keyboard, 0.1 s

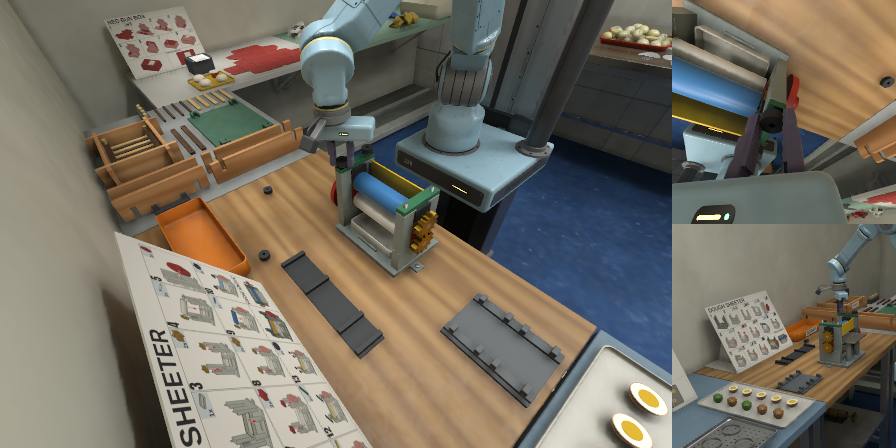R -21 343 538, 2 100 0, -97 2 22, 24. Base. Camera 539, -4 70 71, 100 6 0

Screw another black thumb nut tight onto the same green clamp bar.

> e1 x24
